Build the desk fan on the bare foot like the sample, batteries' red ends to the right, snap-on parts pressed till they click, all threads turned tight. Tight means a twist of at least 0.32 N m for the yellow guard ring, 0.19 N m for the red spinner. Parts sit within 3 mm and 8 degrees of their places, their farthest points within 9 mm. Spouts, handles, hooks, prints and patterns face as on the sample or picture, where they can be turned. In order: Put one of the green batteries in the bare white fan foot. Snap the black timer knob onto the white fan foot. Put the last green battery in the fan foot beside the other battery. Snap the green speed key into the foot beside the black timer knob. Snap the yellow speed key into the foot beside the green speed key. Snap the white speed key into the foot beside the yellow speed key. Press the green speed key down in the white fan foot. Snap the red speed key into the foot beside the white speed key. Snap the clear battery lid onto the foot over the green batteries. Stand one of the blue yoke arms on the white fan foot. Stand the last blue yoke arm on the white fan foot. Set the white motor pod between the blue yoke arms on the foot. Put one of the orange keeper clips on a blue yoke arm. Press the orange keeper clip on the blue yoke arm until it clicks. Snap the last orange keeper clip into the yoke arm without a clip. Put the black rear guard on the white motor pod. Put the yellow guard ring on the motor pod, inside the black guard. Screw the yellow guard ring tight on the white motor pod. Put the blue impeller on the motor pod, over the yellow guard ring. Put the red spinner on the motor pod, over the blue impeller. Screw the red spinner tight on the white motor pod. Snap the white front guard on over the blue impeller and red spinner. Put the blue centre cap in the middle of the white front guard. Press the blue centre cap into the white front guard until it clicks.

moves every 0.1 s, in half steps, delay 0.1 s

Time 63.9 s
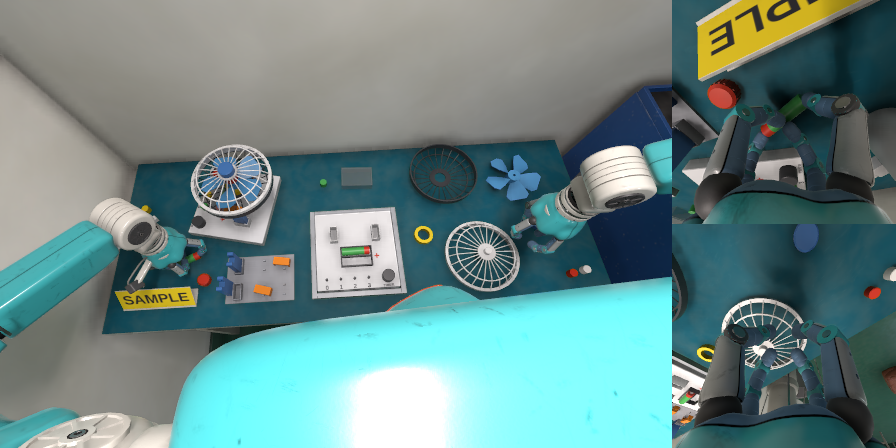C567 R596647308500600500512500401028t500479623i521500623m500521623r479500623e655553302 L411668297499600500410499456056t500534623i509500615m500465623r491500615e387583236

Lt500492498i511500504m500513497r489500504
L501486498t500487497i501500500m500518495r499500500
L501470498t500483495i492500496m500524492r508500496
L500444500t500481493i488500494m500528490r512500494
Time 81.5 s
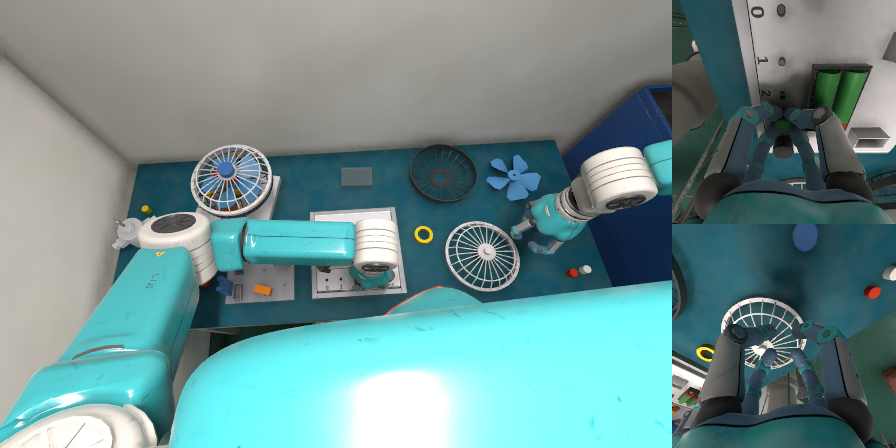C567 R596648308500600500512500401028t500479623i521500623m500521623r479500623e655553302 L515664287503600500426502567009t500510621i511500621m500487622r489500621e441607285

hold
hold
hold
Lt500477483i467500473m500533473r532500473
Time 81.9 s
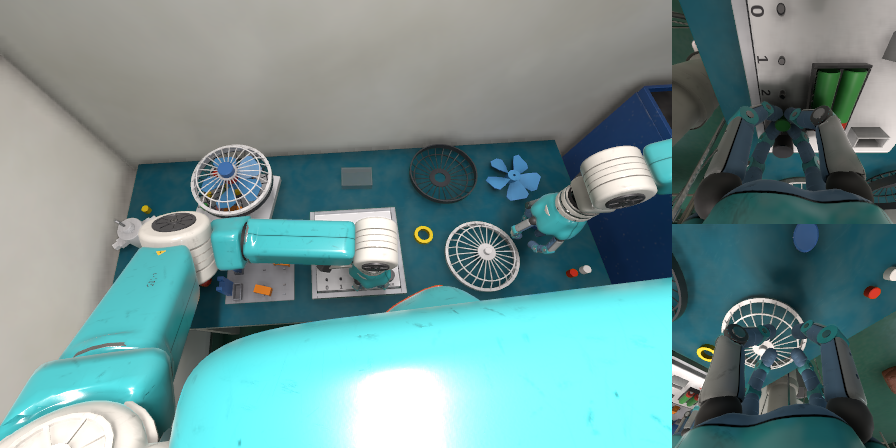C567 R596647308500600500512500401028t500479623i521500623m500521623r479500623e655553302 L515664288503600500426503567009t500510621i511500621m500488622r489500621e441607285

Lt500491495i485500492m500515492r515500492
L500498500t500501500i500500501m500500501r500500501
Lt500502500i502500500m500499500r499500500
Lt500502499i502500499m500498499r498500499
Lt500503499i503500499m500497499r497500499
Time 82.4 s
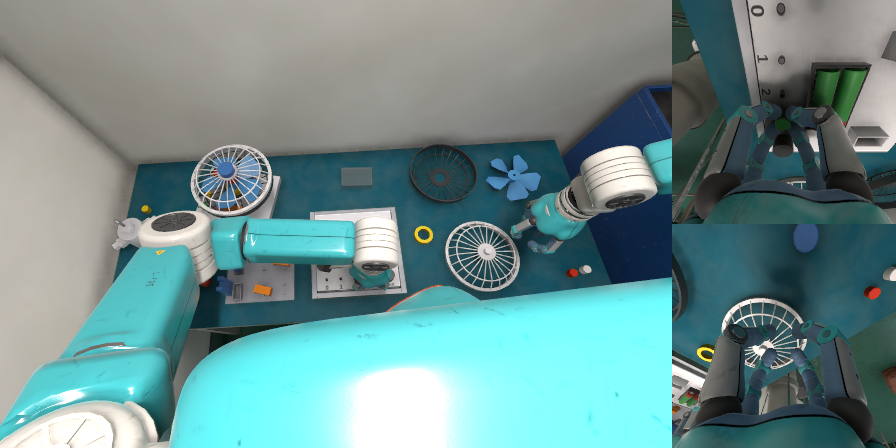C567 R596647308500600500512500401028t500479623i521500623m500521623r479500623e655553302 L515664288503600500426503567014t500512622i513500623m500485623r487500623e441607285

Lt500509501i508500501m500492500r491500500
Li510500502m500491501r490500501
Lt500507502i511500502r493500501
Lt500506502i510500502m500497501
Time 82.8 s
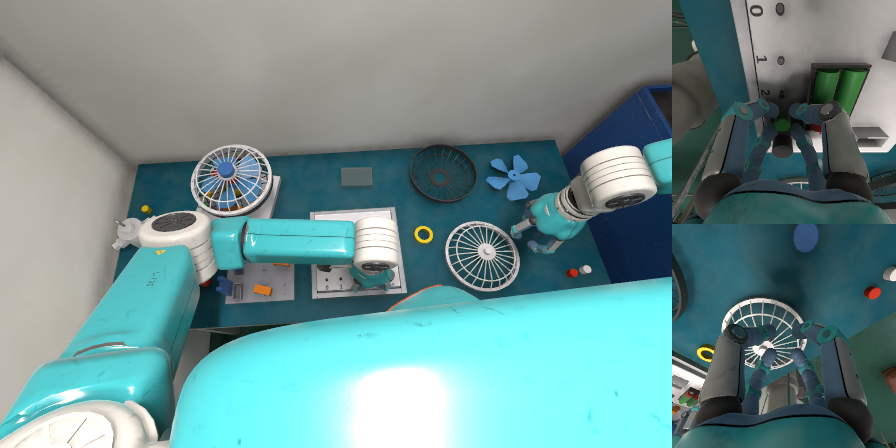C567 R596647308500600500512500401028t500479623i521500623m500521623r479500623e655553302 L515664288503600500426503567025t500518621i518500622m500479622r480500622e441607285

Lt500506502i509500502
Lt500506502
Lt500506502
Lm500501500
hold
L498500499t500505502
L498498499t500506502i504500502
L498490499
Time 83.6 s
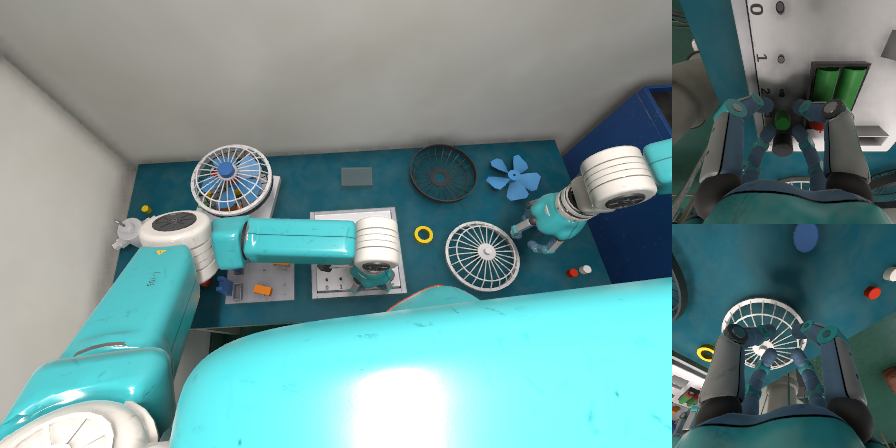C567 R596647308500600500512500401028t500479623i521500623m500521623r479500623e655553302 L515664288503600500426502567032t500522623i525500623m500477623r477500623e441607285

L498480499i502500502
L500474500500500500500t500503501i498500500
L501472498t500497500i494500499m500503500r502500500
L501482498499500502500t500492499i491500499m500505500r504500501
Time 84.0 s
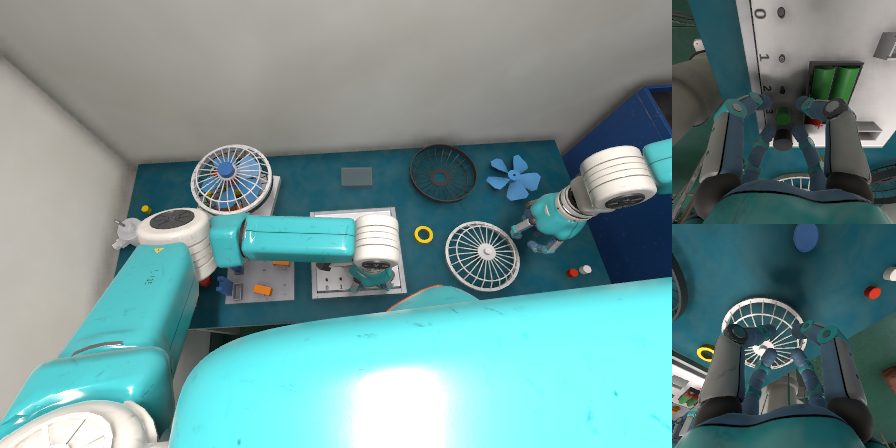C567 R596647308500600500512500401028t500479623i521500623m500521623r479500623e655553302 L515661288503600500426503567037t500527624i527500625m500477623r477500623e441606286

Lt500492499i492500499m500505500
L501496498t500493499i493500499m500505500r505500500
Lt500494500i494500500m500505500r506500500
Lt500494500i494500500m500505500r506500500
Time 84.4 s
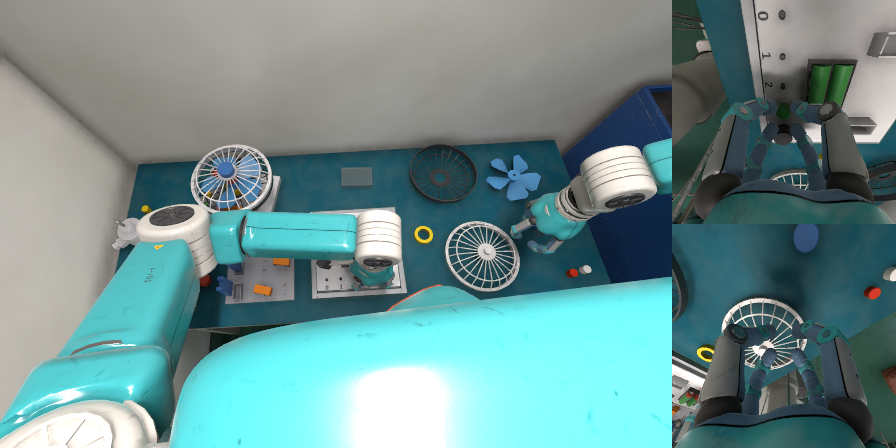C567 R596647308500600500512500401028t500479623i521500623m500521623r479500623e655553302 L515659288502600499425502567023t500518623i518500623m500482623r481500624e441605287

Lt500495500i494500500m500505500r506500500
Lt500494500i494500500m500506500r506500500
Lt500494500i494500500m500506500r506500500
Lt500494500i494500500m500506500r506500500
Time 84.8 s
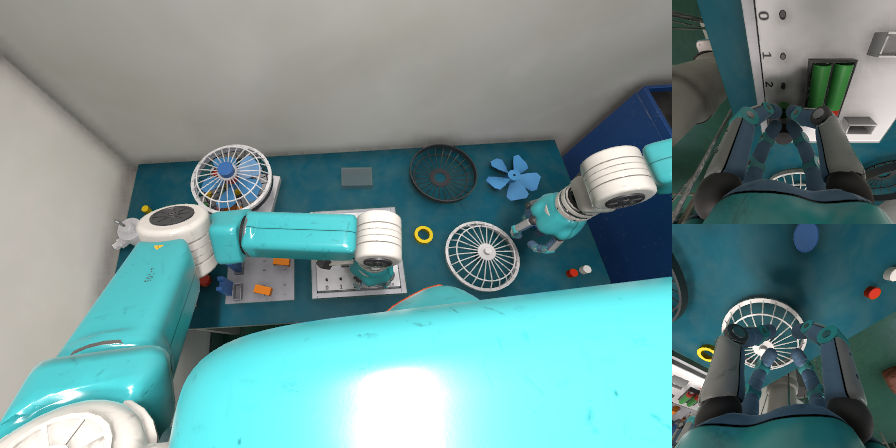C567 R596647308500600500512500401028t500479623i521500623m500521623r479500623e655553302 L515659288502600499425502567010t500512624i512500624m500488624r488500624e441605287

Lt500494499i493500499m500506499r507500499
Li495500499m500505499
Lt500495497i492500496m500508496r508500496
Lt500494497i491500495r508500495
hold
Li492500496r508500496
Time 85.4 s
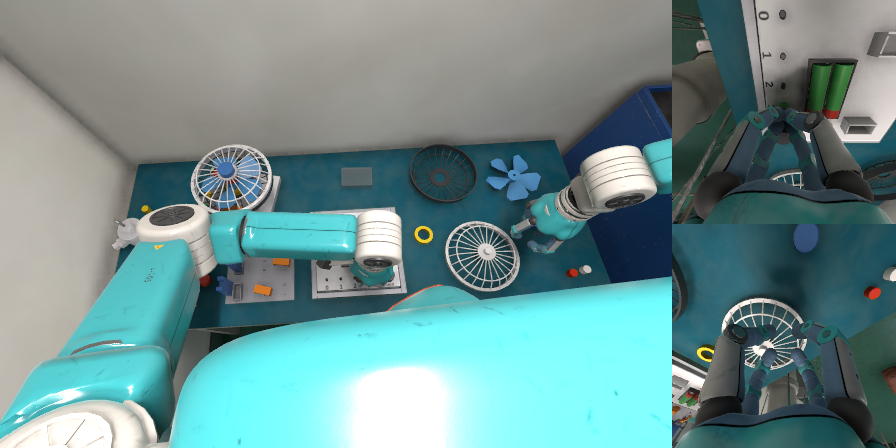C567 R596647308500600500512500401028t500479623i521500623m500521623r479500623e655553302 L515659288502600499425502567000t500506624i507500624m500493624r493500624e441605287

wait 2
L500502500t500495497r507500496
L500506500i493500496
L499510497
L499510497
L498512499
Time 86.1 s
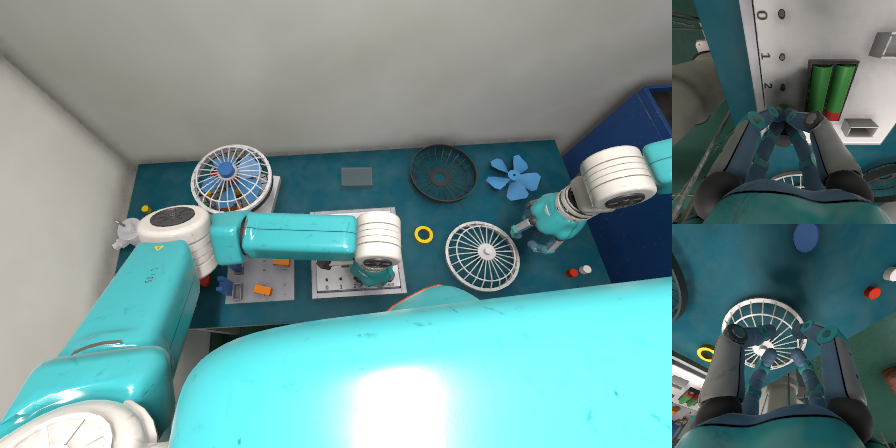C567 R596647308500600500512500401028t500479623i521500623m500521623r479500623e655553302 L515660288502600499425502567000t500506624i507500624m500493624r493500624e441605286

L496518498
L496522498t500496498m500506497r507500497
L495526497
L495530497i494500497
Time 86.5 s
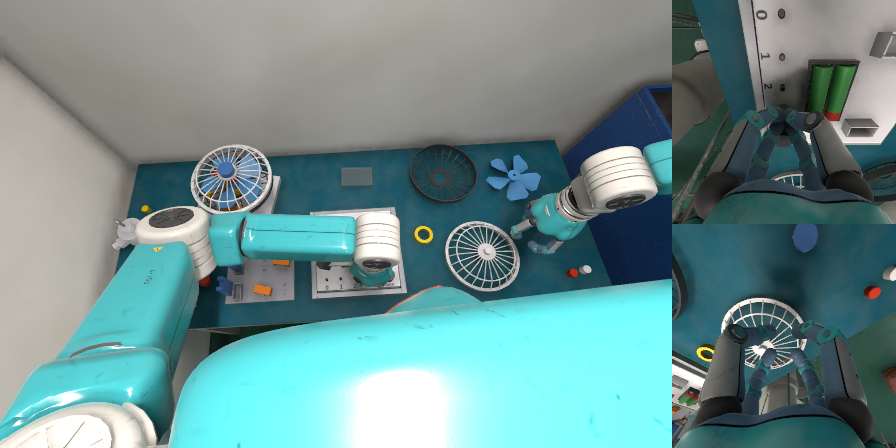C567 R596647308500600500512500401028t500479623i521500623m500521623r479500623e655553302 L515660288503600500426502567000t500506624i507500623m500493623r493500623e441605286

L500498500500500500500t500496497
Lr506500497
hold
Lt500496498
hold
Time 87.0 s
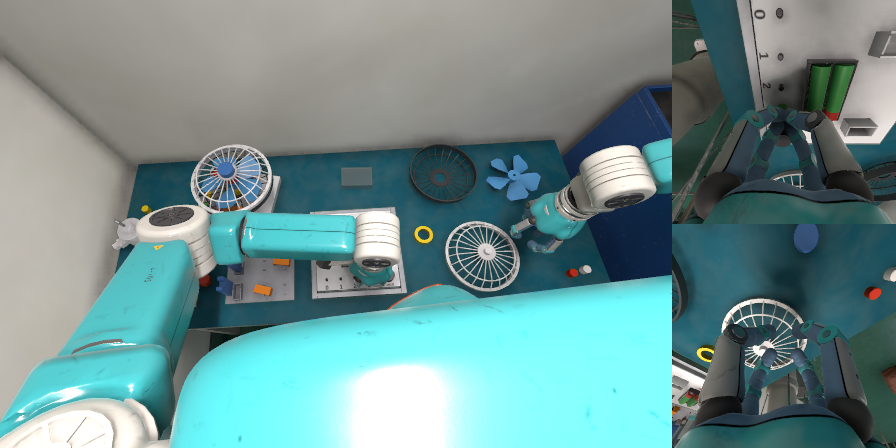C567 R596648308500600500512500401028t500479623i521500623m500521623r479500623e655553302 L515660288503600500426502567000t500507623i508500623m500493623r492500624e441605286

hold
L500486500
L496472498t500498498i496500498m500504497r504500497
L474464498500496500500t500501499i500500499m500500499r500500499
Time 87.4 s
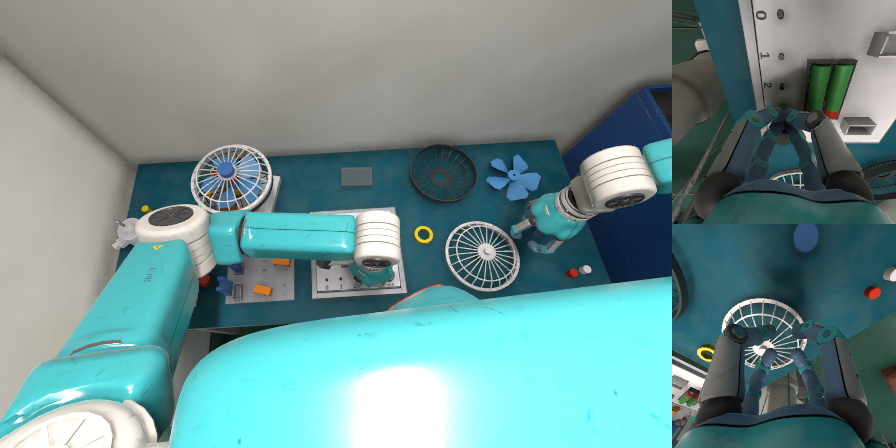C567 R596647308500600500512500401028t500479623i521500623m500521623r479500623e655553302 L515658288503600500426502567000t500507623i508500623m500493623r492500624e441605287

L447464498500490500500t500506500i505500500m500495500r495500500
L415464495500476500500t500514500i513500500m500487500r487500500
L396464492500460500500t500513500i513500500m500487500r487500500
L387466492497442501500
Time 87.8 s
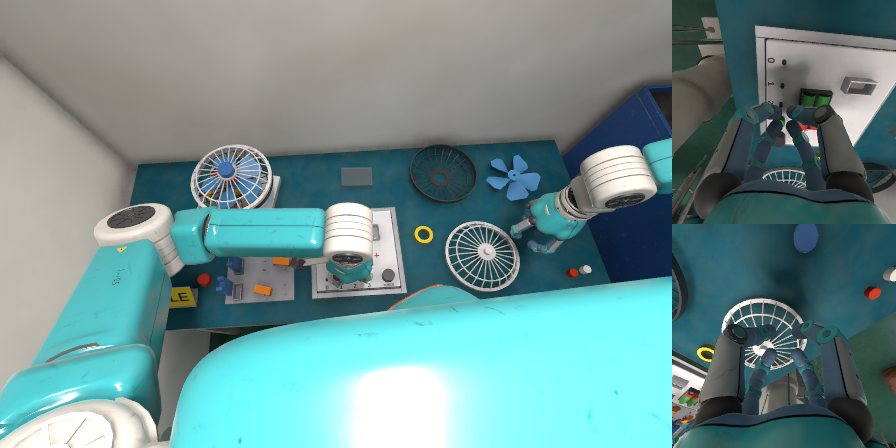C567 R596647308500600500512500401028t500479623i521500623m500521623r479500623e655553302 L501651287503600500418503557017t500516623i515500623m500486623r485500623e430601285

L390470491497430501500r495500500
L396472492497420501500i502500500
L403474493497416501500
L408474496497412501500r501500500
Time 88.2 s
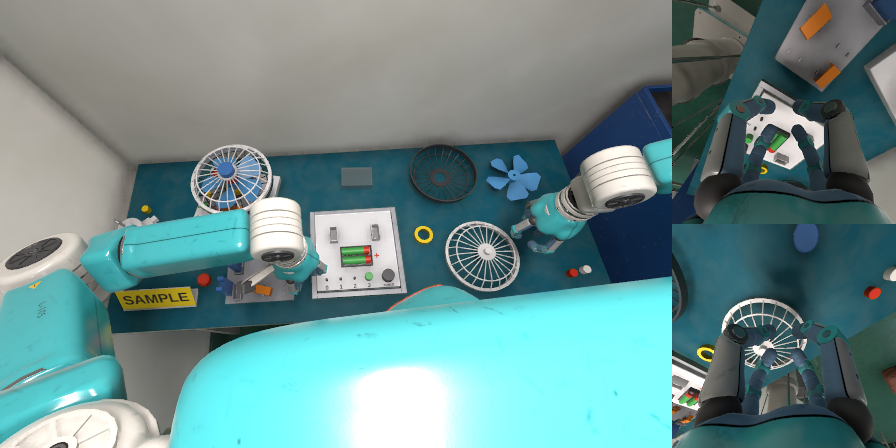C567 R596647308500600500512500401028t500479623i521500623m500521623r479500623e655553302 L481646286503600500401503514029t500522623i522500623m500479623r478500623e409596271

L415476499499412502500t500499500i499500500
L417478505498410504500
L421480509497410501500m500501500
L425480516497406501500e466474443
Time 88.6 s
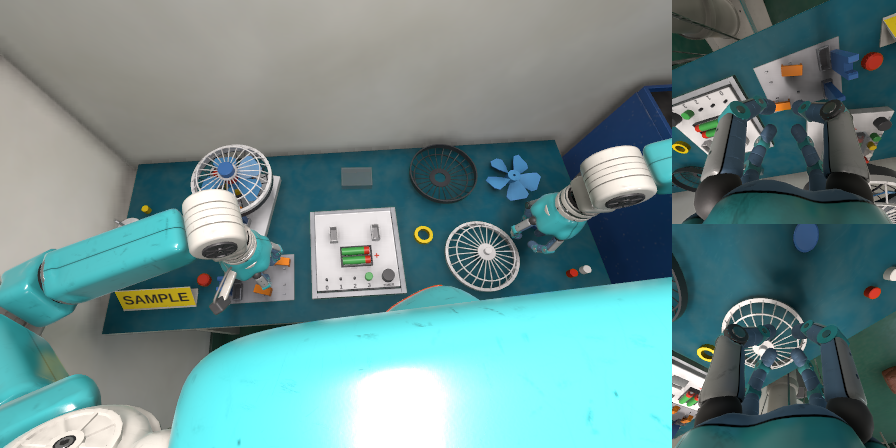C567 R596647308500600500512500401028t500479623i521500623m500521623r479500623e655553302 L460640287502600500417501444029t500521623i521500623m500479623r479500623e395590256

L427480519497406501500
L429482525499408502500
L432484528499408502500
L434484532499408502500
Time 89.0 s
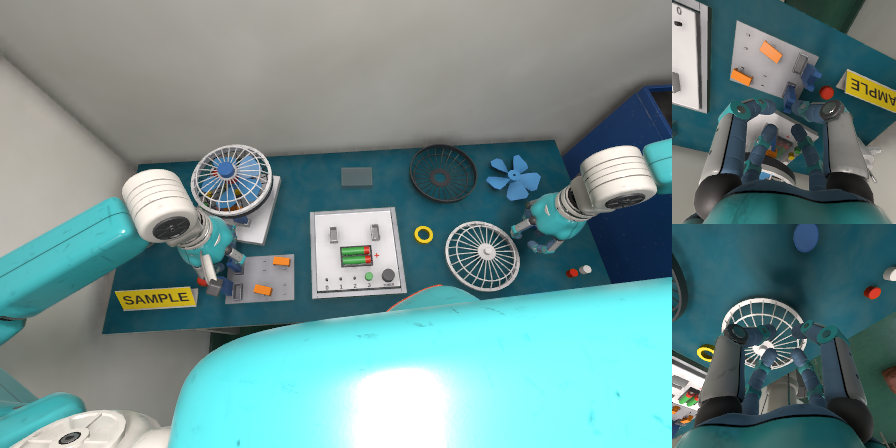C567 R596647308500600500512500401028t500479623i521500623m500521623r479500623e655552302 L444637291502600499473500404028t500521623i521500623m500479623r479500623e389584245

L436484533499408502500
L437484535500406500500
L437486535500406500500
L436484537499406502500
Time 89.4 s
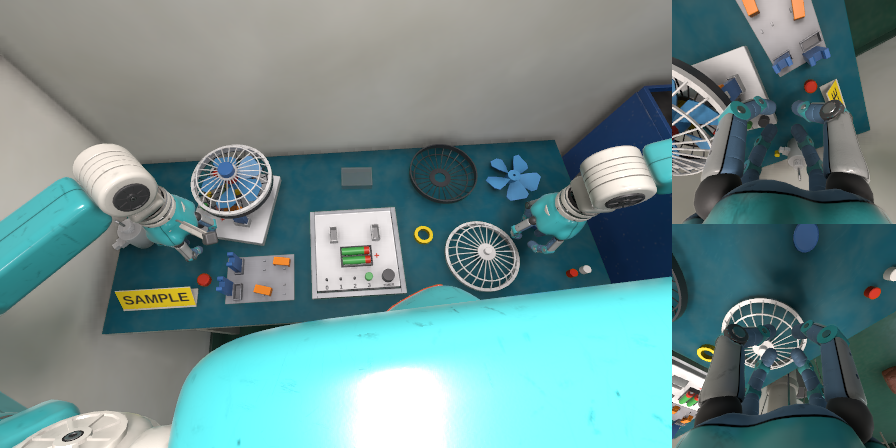C567 R596647308500600500512500401028t500479623i521500623m500521623r479500623e655552302 L430634299502600499541499409028t500521623i521500623m500480623r479500623e387580241

L439484536499408502500
L438484538499410502500
L434484538499408502500
L433484540501408503500
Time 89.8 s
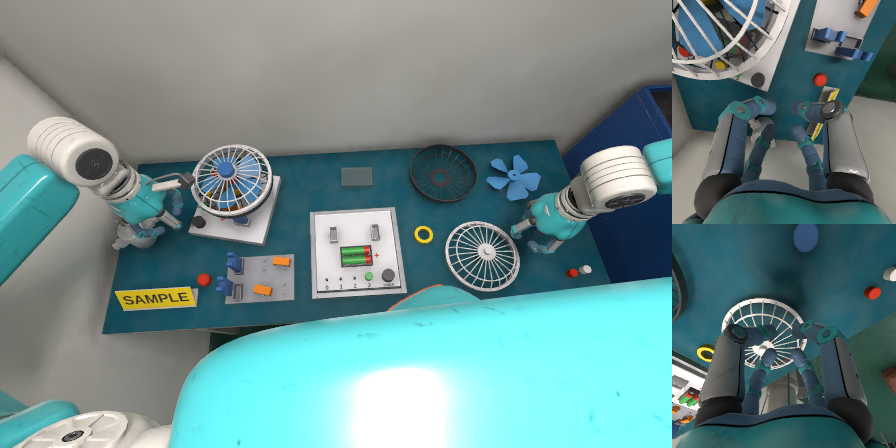C567 R596647308500600500512500401028t500479623i521500623m500521623r479500623e655552302 L417631307501600499589499455028t500521623i521500623m500480623r479500623e387580241

L431484539501408503500
L427482542502408501500
L426484543500410500500
L421488545499414502500
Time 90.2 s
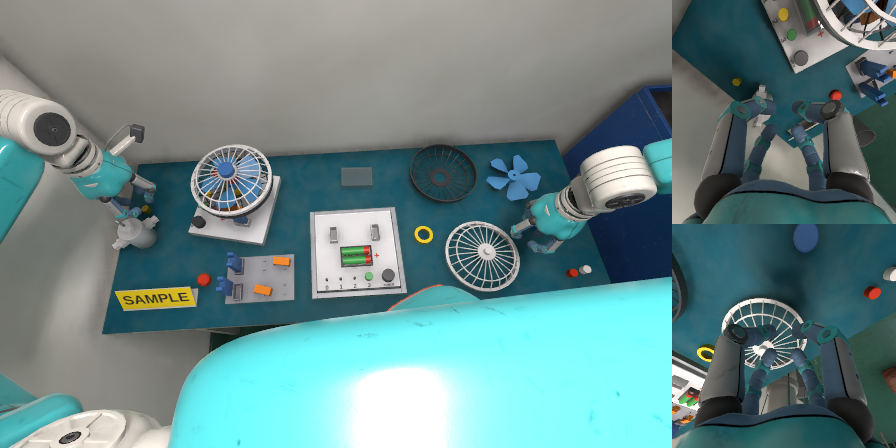C567 R596647308500600500512500401028t500479623i521500623m500521623r479500623e655552302 L401628317501600500597499522028t500521623i521500623m500480623r479500623e388580245

L417496548501416503500
L421522545501422503500
L430556541500430500500
L452590527502442501500
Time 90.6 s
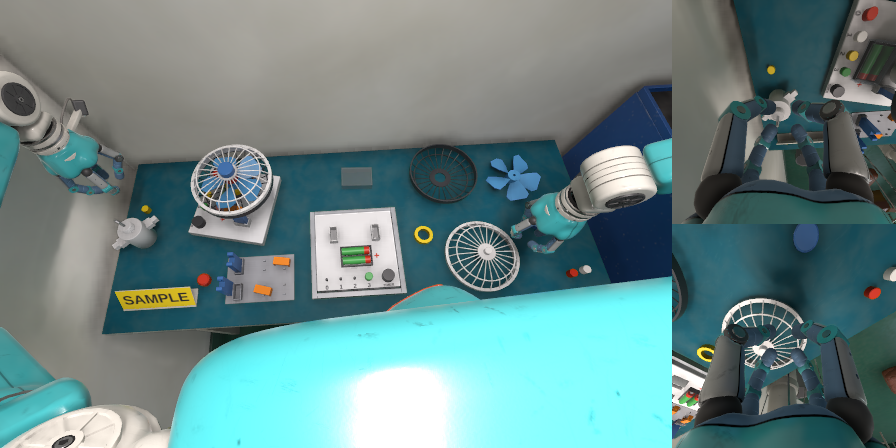C567 R596647308500600500512500401028t500479623i521500623m500521623r479500623e655552302 L384631327500600499567501574028t500521623i521500623m500480623r479500623e391581254

L476612512501456503500
L490612502501476503500
L498596499501492503500
L501568498
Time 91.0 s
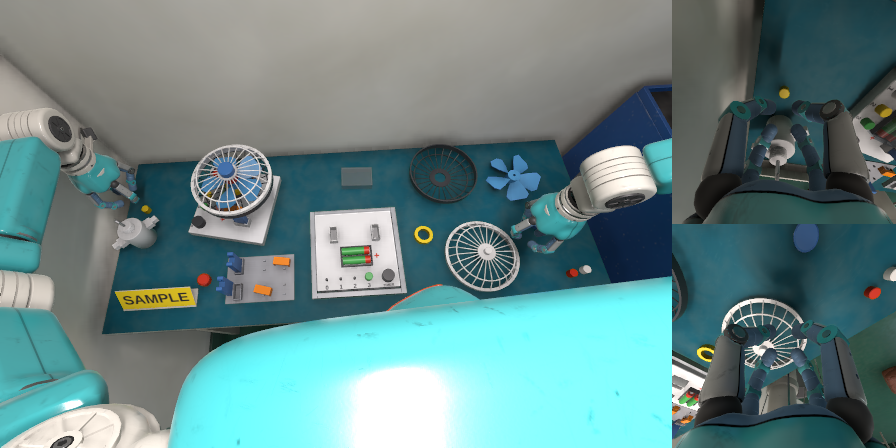C567 R596647308500600500512500401028t500479623i521500623m500521623r479500623e655552302 L379654330500600499545501589028t500521623i521500623m500480623r479500623e397590260

L501542498
L501516498500500500500
L501502498
hold
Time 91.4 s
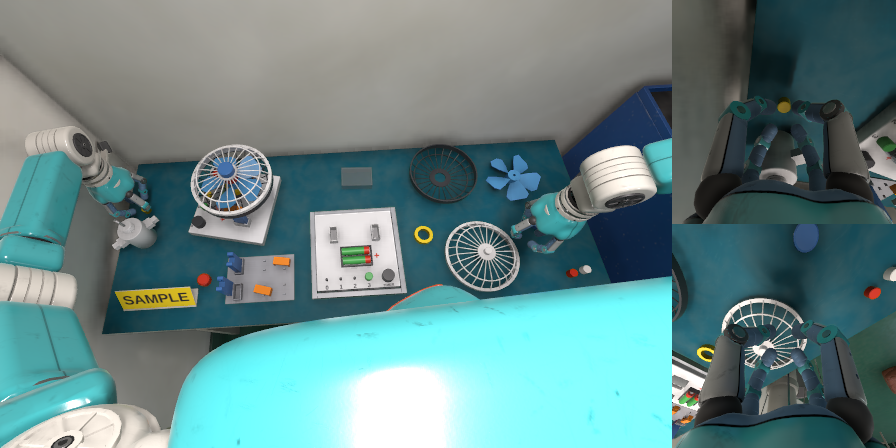C567 R596647308500600500512500401028t500479623i521500623m500521623r479500623e655552302 L379662330500600499544501590028t500521623i521500623m500480623r479500623e401594262

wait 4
L500504500
L500510500
L500520500
L500526500
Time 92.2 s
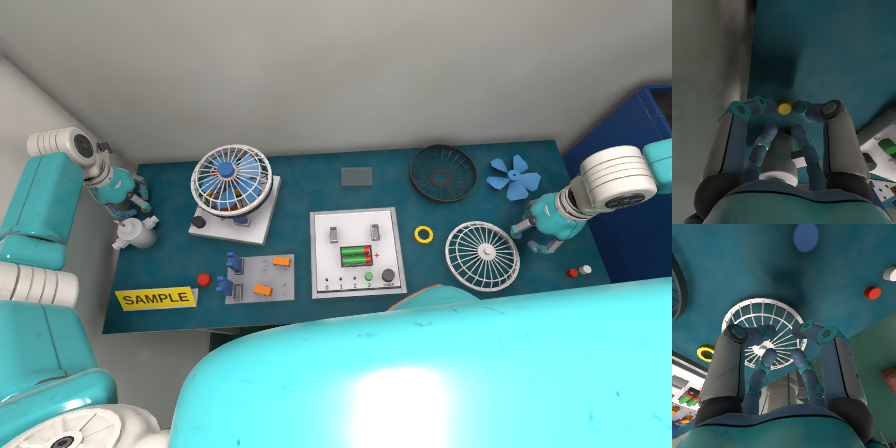C567 R596647308500600500512500401028t500479623i521500623m500521623r479500623e655552302 L379663330500600499544501590028t500521623i521500623m500480623r479500623e401594263

L501524498
L501514498t500497500i496500500m500504500r504500500
L501506498t500489500i488500500m500512500r512500500
Lm500511500
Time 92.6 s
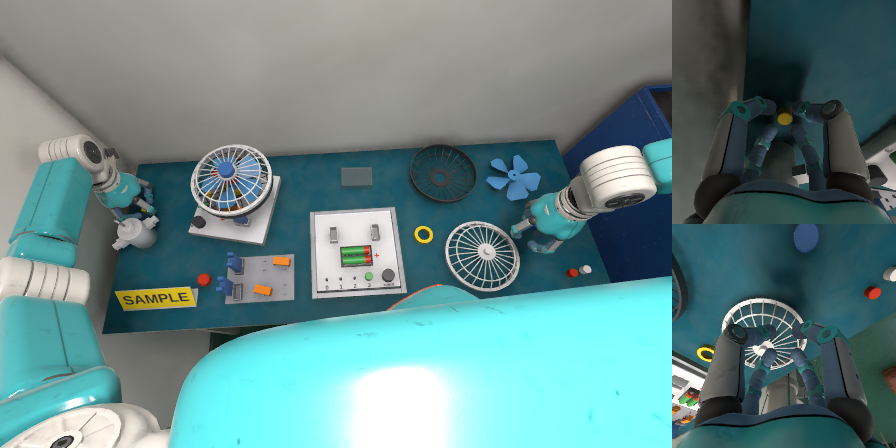C567 R596647308500600500512500401028t500479623i521500623m500521623r479500623e655552302 L379668330500600499544501590027t500520623i520500623m500480623r480500623e403596264

Lt500497499i493500497m500507497r507500497
Lt500488492i480500487m500521486r520500487
L500498500t500478484i468500474m500533473r532500474
Lt500473479i463500466m500537466r537500466
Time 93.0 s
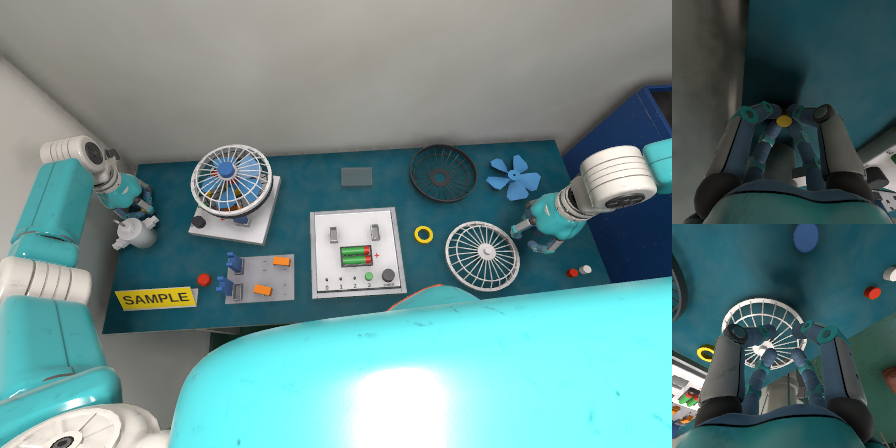C567 R596647308500600500512500401028t500479623i521500623m500521623r479500623e655552302 L379669330500600499544501590012t500513622i513500623m500488623r487500623e403596264

Lt500473478i463500464m500537464r537500464
Lm500537464r537500464
Li463500465
hold
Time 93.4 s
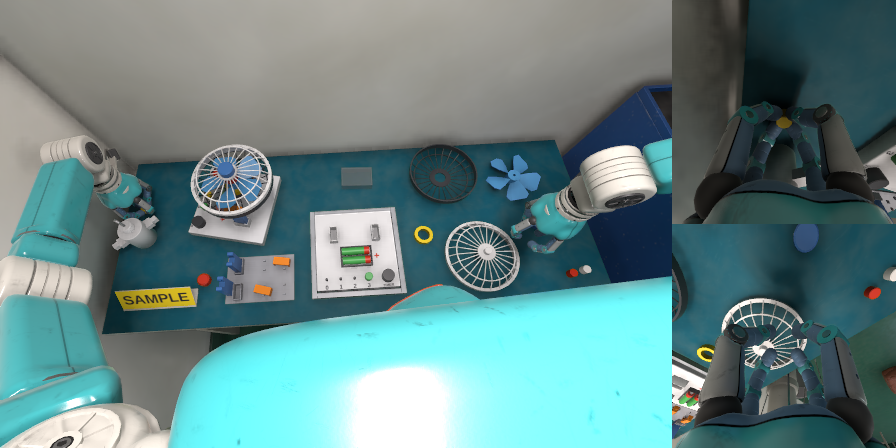C567 R596647308500600500512500401028t500479623i521500623m500521623r479500623e655552302 L379669330500600499544501590010t500512621i512500622m500488622r488500622e404596265

L501494498
L501484498
L501466498
L501438498501502498500e473476482
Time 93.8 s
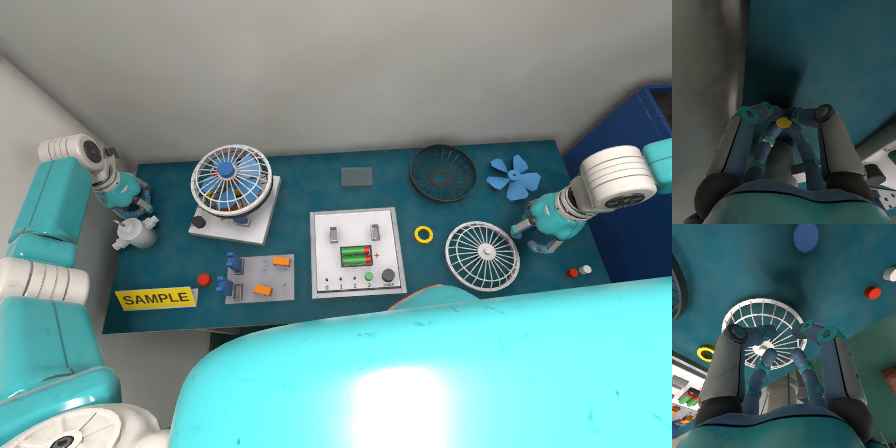C567 R596647308500600500512500401028t500479623i521500623m500521623r479500623e655552302 L379667330500600499544501590010t500512621i512500622m500488622r488500622e403596264

L502414496501506498500
L511406492500510500500
L527412482500514500500
L554434465500522500500
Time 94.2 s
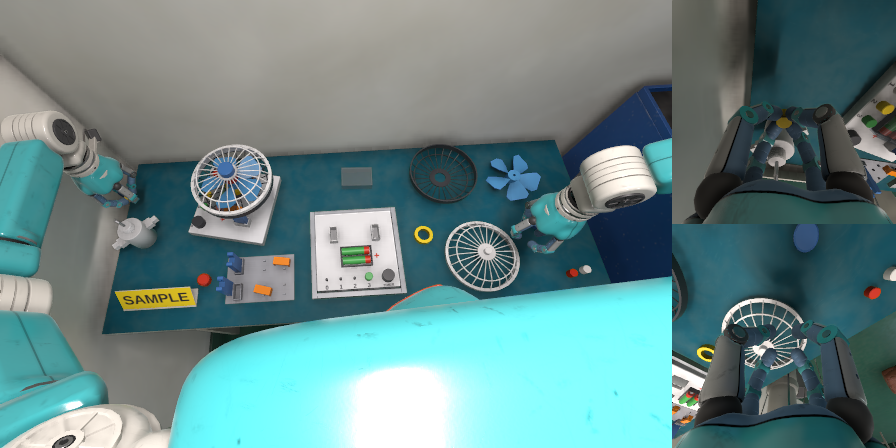C567 R596647308500600500512500401028t500479623i521500623m500521623r479500623e655553302 L381650329500600500549500587010t500512621i512500622m500488622r488500622e397590259

L580456449500530500500
L597482437500540500500
L603496434501546498500
L605504435499550497500e488500453
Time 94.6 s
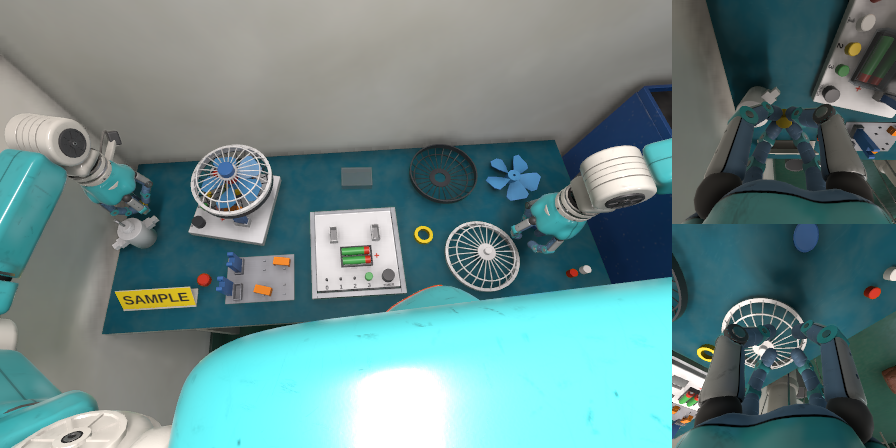C567 R596647308500600500512500401028t500479623i521500623m500521623r479500623e655553302 L398642318499600500569500572010t500512621i512500622m500488622r488500622e391589247

L604504436499554497500
L601504437498556499500
L600506436500558500500
L599504438501558498500
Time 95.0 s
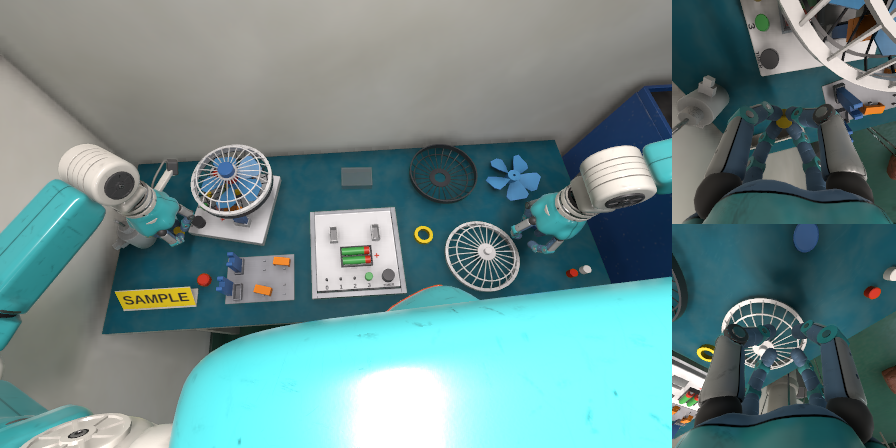C567 R596647308500600500512500401028t500479623i521500623m500521623r479500623e655553302 L420644304500600500592500539010t500512621i512500622m500488622r488500622e389589239

L598504440499558497500
L601506443498558499500
L604506450500558500500
L610506460501556498500
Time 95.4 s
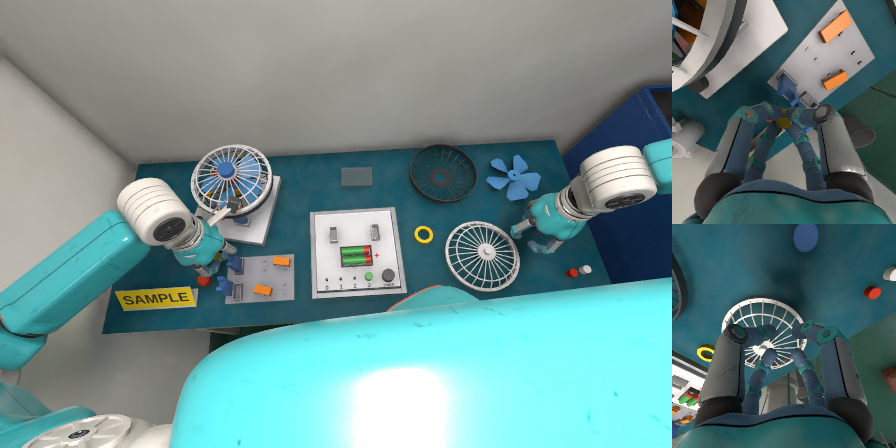C567 R596647308500600500512500401028t500479623i521500623m500521623r479500623e655553302 L439645292500600500600500502010t500512621i512500622m500488622r488500622e391593238

L615506469501556498500
L617506481500552500500
L623506493500548500500e570540592
L625508501500542500500e577518609
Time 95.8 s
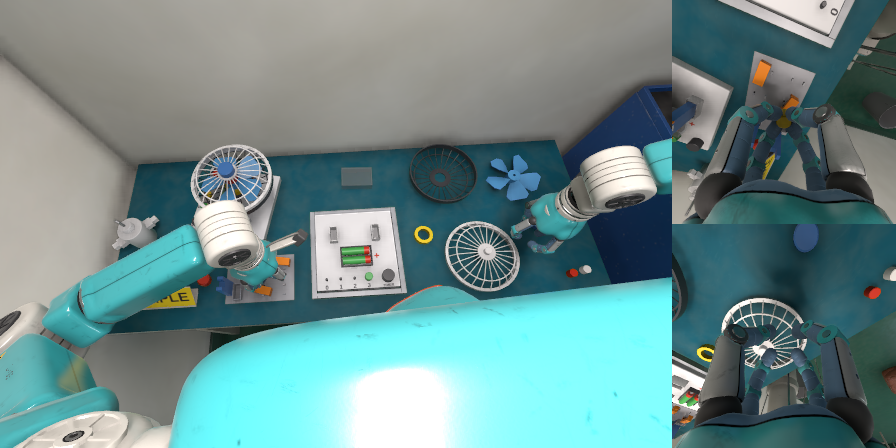C567 R596647308500600500512500401028t500479623i521500623m500521623r479500623e655553302 L463647286501600500592499462010t500512621i512500622m500488622r488500622e401603250

L626508504500536500500e585508611
L626512504501528498500e595504604
L623516504501520498500e601506583
L604528503498512499500e592518549
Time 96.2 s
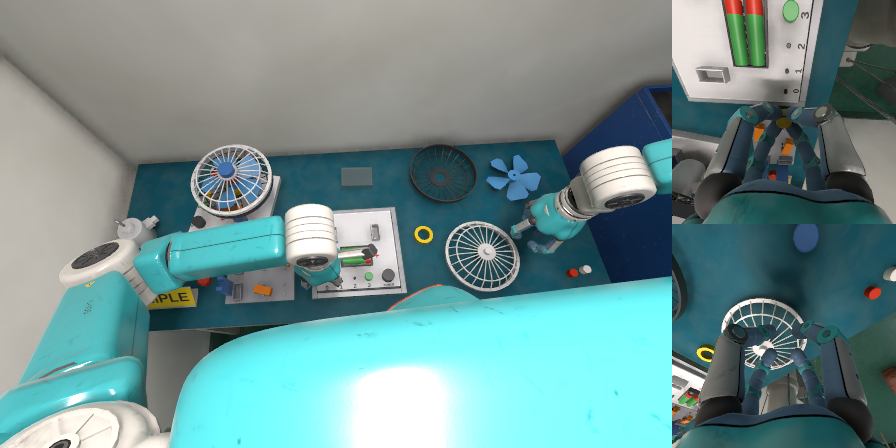C567 R596648308500600500512500401028t500479623i521500623m500521623r479500623e655553302 L491649286501600501578500438010t500512621i512500622m500488622r488500622e420606273

L576540501e570524517
L540540500
L512530499
L501518498m500538463
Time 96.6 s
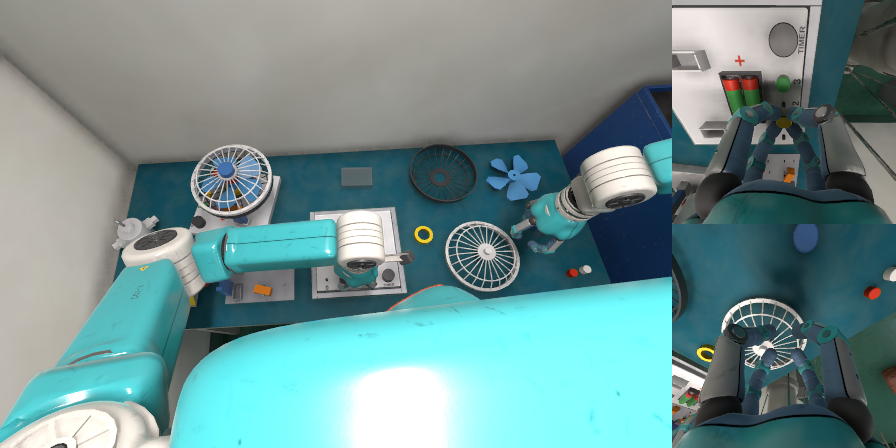C567 R596647308500600500512500401028t500479623i521500623m500521623r479500623e655552302 L507657287501600500575499434010t500512621i512500622m500488622r488500622e435610279

hold
hold
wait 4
L500498500
L500500500499500502500
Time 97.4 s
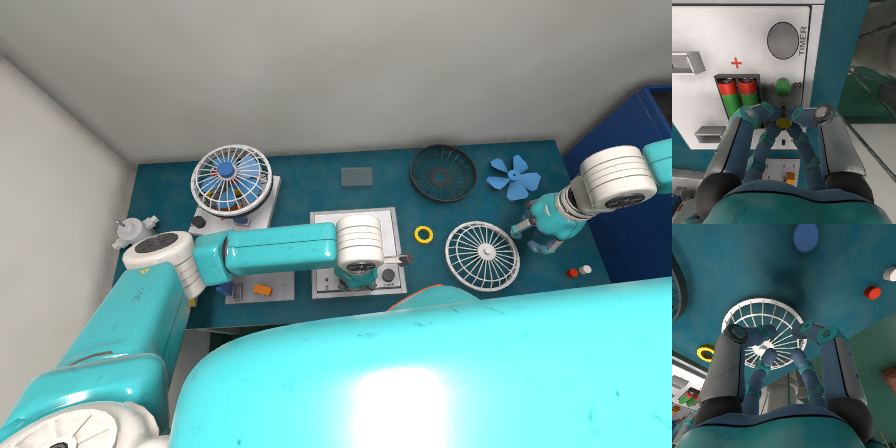C567 R596647308500600500512500401028t500479623i521500623m500521623r479500623e655552302 L508659287501600500575499434010t500512621i512500622m500488622r488500622e435611278

L500502500
L502502501498500504500
L500502500
L500504500
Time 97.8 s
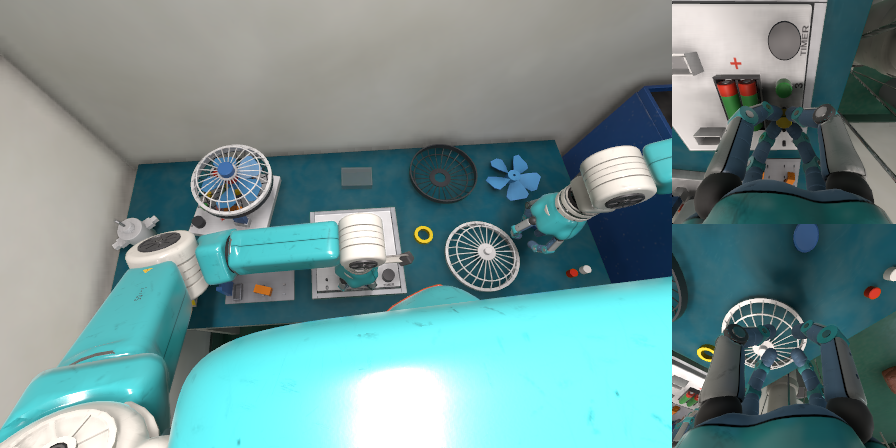C567 R596647308500600500512500401028t500479623i521500623m500521623r479500623e655552302 L508660287499600499575500434010t500512621i512500622m500488622r488500622e436611279

L498508499
L501510498
L501510498
L499510497
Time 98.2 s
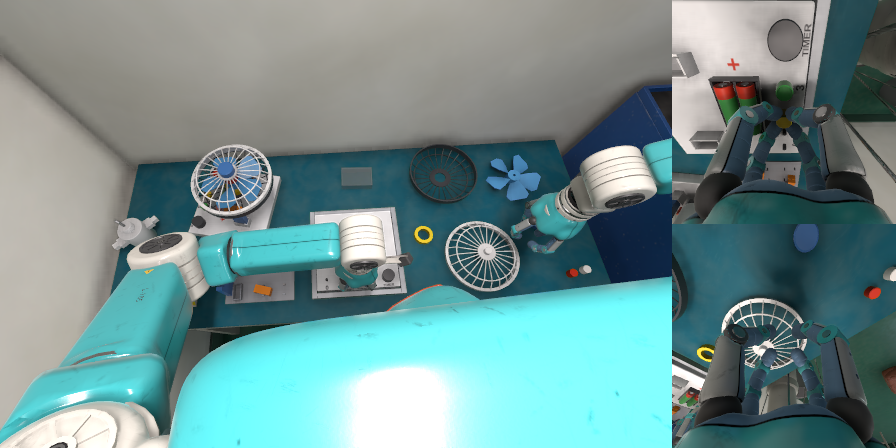C567 R596647308500600500512500401028t500479623i521500623m500521623r479500623e655552302 L508662287499600499575500434010t500512621i512500622m500488622r488500622e436612278

L498510499
L496510498
L496512498
L496514498
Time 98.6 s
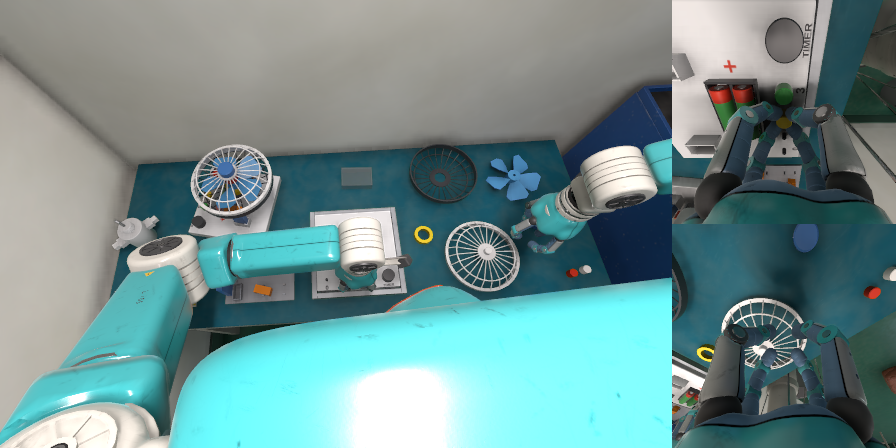C567 R596647308500600500512500401028t500479623i521500623m500521623r479500623e655552302 L508664287500600499575500434010t500512621i512500622m500489622r488500621e436612277

L496518498
L495522497
L494524499
L494526499
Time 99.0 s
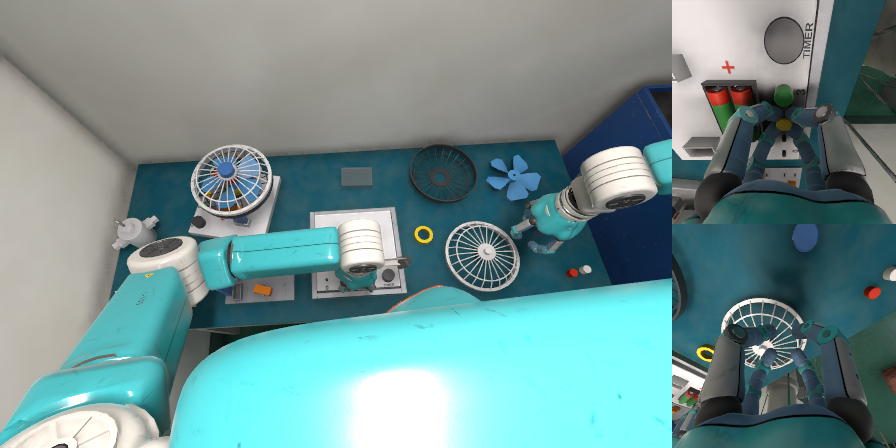C567 R596647308500600500512500401028t500479623i521500623m500521623r479500623e655552302 L508665287500600499575500434009t500512621i511500621m500489621r489500621e436612277

L494530499
L499498502500500500500m500537466
L497498501499500502500
hold
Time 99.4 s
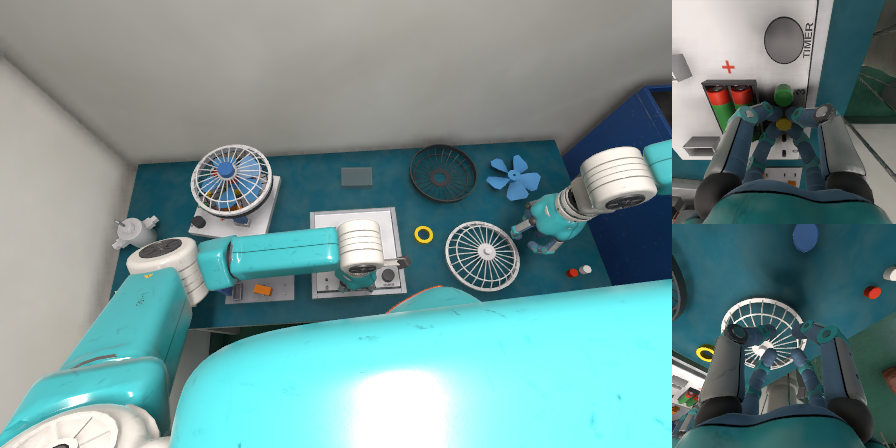C567 R596648308500600500512500401028t500479623i521500623m500521623r479500623e655553302 L507664287500600499575500433009t500512621i511500621m500489621r489500621e436613277

hold
hold
hold
L496500498t500478485i468500474m500532474r532500474
L496498498t500491495i486500492m500514492r514500492
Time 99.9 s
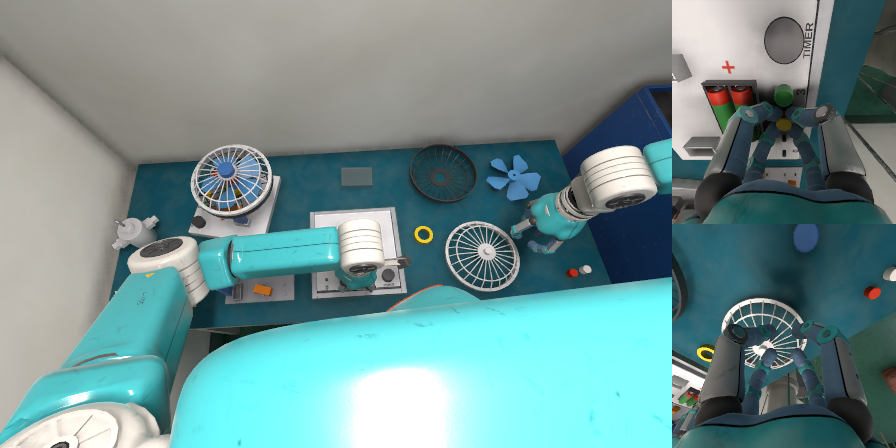C567 R596647308500600500512500401028t500479623i521500623m500521623r479500623e655552302 L507665287500600499575500433009t500512621i511500621m500489621r489500621e436613277

Lt500501500i500500501m500500501r499500500
Lt500502500i501500500m500499500r498500500
L496500498t500502500i502500500m500498500r498500500
Lt500503499i503500499m500497499r497500499
Lt500507500i508500500m500491500r493500500
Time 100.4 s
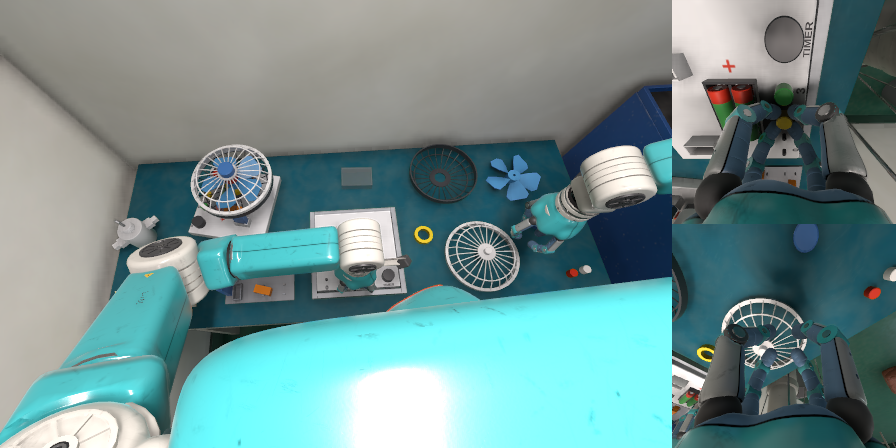C567 R596647308500600500512500401028t500479623i521500623m500521623r479500623e655552302 L507664287500600499575500433015t500515621i514500622m500487622r486500622e436613277

Lt500508501i509500501m500489501r493500501
Lt500506502i510500502m500489502r494500502
Lt500505502i509500502m500491502r495500502
Lt500503501i503500501m500497501r499500501
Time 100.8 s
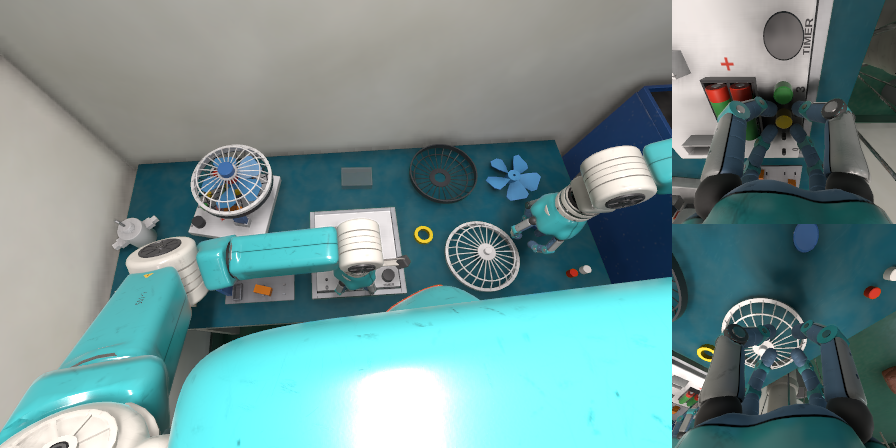C567 R596647308500600500512500401028t500479623i521500623m500521623r479500623e655552302 L507664287499600499575500433029t500521621i520500621m500479622r480500622e435613277

Lt500498500i495500499m500506499r505500499
Lt500493498i488500496m500513496r511500496
Lt500489496i483500493m500517493r516500492
Lt500502501i505500502m500495502r493500502
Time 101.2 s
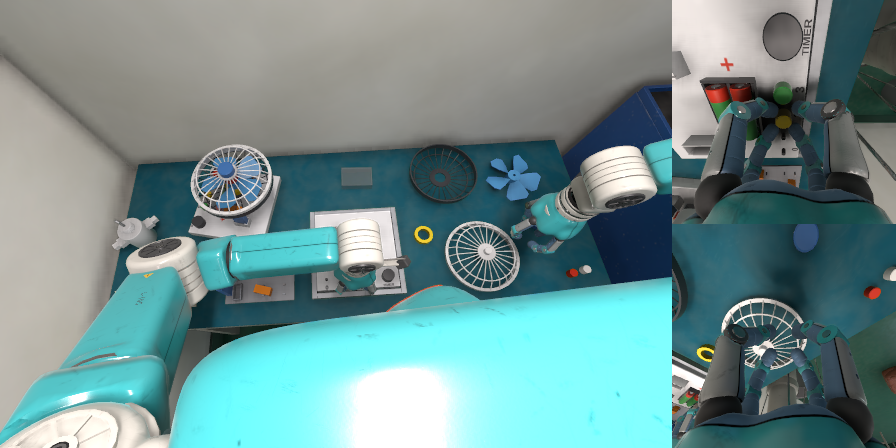C567 R596647308500600500512500401028t500479623i521500623m500521623r479500623e655552302 L507664287499600499575500433020t500518621i516500620m500485620r486500620e435613277

Lt500507503i509500504
Lt500509504i511500504m500487505r487500505
Lt500508503i509500503m500493502r493500502
Li508500503m500495502r495500502
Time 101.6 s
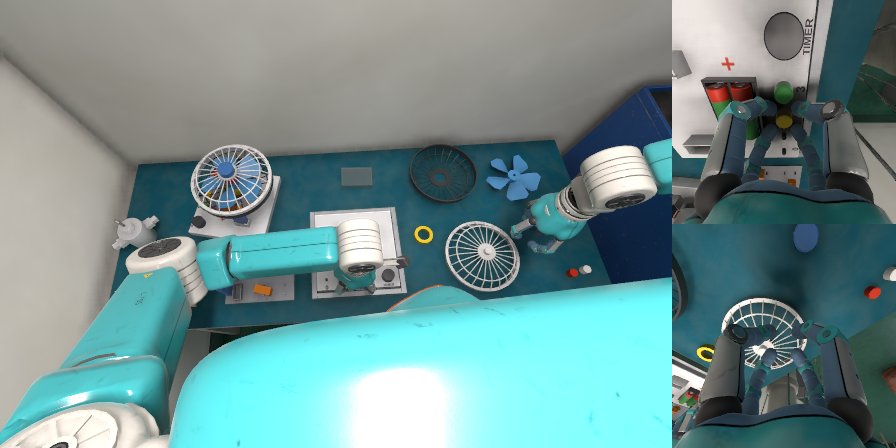C567 R596647308500600500512500401028t500479623i521500623m500521623r479500623e655552302 L507664287499600499575500433028t500521622i521500622m500479622r479500623e435612277

Lt500506502i507500502m500496501r496500501
L501500498i507500502r496500501
L501490498t500505502i507500502m500496501
L498478499
L483464507t500499500m500500501r501500500
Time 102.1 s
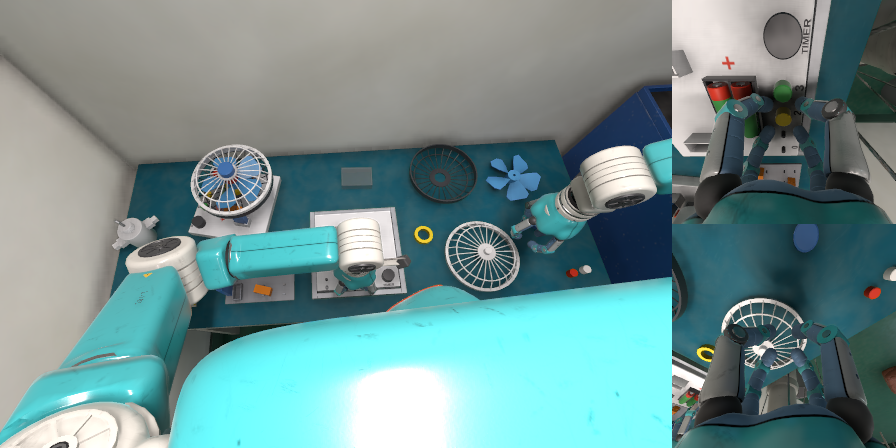C567 R596647308500600500512500401028t500479623i521500623m500521623r479500623e655553302 L507663287499600499575500433038t500526624i526500624m500475624r475500624e435612277

L464456513t500498499i499500500m500501500
L442444522i497500499
L423436528t500499499i496500499m500501499
L411430533e420440498
